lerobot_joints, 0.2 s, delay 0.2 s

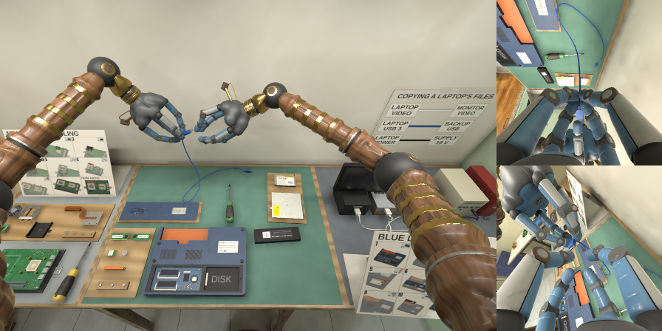R joints 23 68 -75 76 114 -58 121, 762 163 335, -9 87 -48, 4 -48 -88, 31, tips 0 -25 179, 29 0 180, 0 25 179, -25 0 179. L joints 52 72 -72 84 100 -88 -105, 763 255 325, 0 -57 -82, 70 59 -40, 9, tips 0 13 179, 13 0 179, 0 -15 180, -15 0 180. Torso joints 439. Base. Camera 120 2 863, 68 0 -74, 0 -100 0
{"right_j1.pos": 23.2, "right_j2.pos": 67.7, "right_j3.pos": -75.5, "right_j4.pos": 76.3, "right_j5.pos": 114.1, "right_j6.pos": -58.3, "right_j7.pos": 121.2, "right_grip.pos": 16, "right_thumb_x.pos": 0.0, "right_thumb_y.pos": -25.4, "right_thumb_z.pos": 179.0, "right_index_x.pos": 28.9, "right_index_y.pos": -0.4, "right_index_z.pos": 179.9, "right_middle_x.pos": -0.1, "right_middle_y.pos": 25.3, "right_middle_z.pos": 179.3, "right_ring_x.pos": -25.1, "right_ring_y.pos": -0.2, "right_ring_z.pos": 179.0, "left_j1.pos": 52.0, "left_j2.pos": 72.2, "left_j3.pos": -72.3, "left_j4.pos": 83.6, "left_j5.pos": 100.1, "left_j6.pos": -87.8, "left_j7.pos": -105.0, "left_grip.pos": 4, "left_thumb_x.pos": 0.0, "left_thumb_y.pos": 13.5, "left_thumb_z.pos": 179.2, "left_index_x.pos": 12.8, "left_index_y.pos": 0.0, "left_index_z.pos": 179.0, "left_middle_x.pos": -0.3, "left_middle_y.pos": -14.9, "left_middle_z.pos": 179.8, "left_ring_x.pos": -14.6, "left_ring_y.pos": -0.1, "left_ring_z.pos": 179.7, "t1.pos": 438.9, "forward.pos": 0.0, "left.pos": 0.0, "turn_left.pos": 0.0}

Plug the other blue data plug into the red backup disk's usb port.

{"right_j1.pos": 26.5, "right_j2.pos": 71.7, "right_j3.pos": -78.0, "right_j4.pos": 76.5, "right_j5.pos": 110.5, "right_j6.pos": -62.7, "right_j7.pos": 117.9, "right_grip.pos": 16, "right_thumb_x.pos": 0.0, "right_thumb_y.pos": -25.4, "right_thumb_z.pos": 178.9, "right_index_x.pos": 25.0, "right_index_y.pos": -0.4, "right_index_z.pos": 179.2, "right_middle_x.pos": -0.1, "right_middle_y.pos": 25.2, "right_middle_z.pos": 179.3, "right_ring_x.pos": -24.7, "right_ring_y.pos": -0.2, "right_ring_z.pos": 178.9, "left_j1.pos": 52.4, "left_j2.pos": 72.6, "left_j3.pos": -71.9, "left_j4.pos": 82.5, "left_j5.pos": 100.5, "left_j6.pos": -88.7, "left_j7.pos": -106.2, "left_grip.pos": 0, "left_thumb_x.pos": 0.0, "left_thumb_y.pos": 13.0, "left_thumb_z.pos": 179.0, "left_index_x.pos": 12.5, "left_index_y.pos": 0.2, "left_index_z.pos": 178.9, "left_middle_x.pos": -5.2, "left_middle_y.pos": -2.8, "left_middle_z.pos": 173.8, "left_ring_x.pos": -5.5, "left_ring_y.pos": -8.1, "left_ring_z.pos": 174.7, "t1.pos": 439.3, "forward.pos": 0.0, "left.pos": 0.1, "turn_left.pos": 0.0}
